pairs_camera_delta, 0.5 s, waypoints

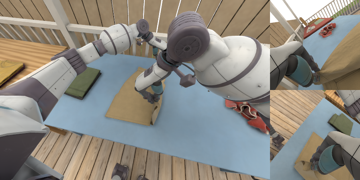R 76 37 424, 33 61 73, -92 3 39, 0, tips 20 49 154, 30 64 155, 6 63 153. L 190 -220 741, 23 60 77, -95 -3 31, 0, tips 21 -44 154, 30 -65 156, 3 -62 155. Base. Head 22 55. Camera 1419, 0 -57 -82

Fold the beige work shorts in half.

R: position x=-73 y=+11 z=+43 rotation rx=-0.3 ry=+3.2 rz=-2.2 thumb thumb_x=+6 thumb_y=+38 thumb_z=-18 index index_x=-1 index_y=-28 index_z=-13 middle middle_x=+1 middle_y=-9 middle_z=-4 | L: position x=-38 y=+5 z=+21 rotation rx=-0.7 ry=+2.4 rz=-1.6 thumb thumb_x=+4 thumb_y=-39 thumb_z=-17 index index_x=-2 index_y=+27 index_z=-13 middle middle_x=+4 middle_y=+13 middle_z=-7 | base forward=+0 left=+0 turn_left=+0.0 | head pan=-0.1 tilt=+0.0
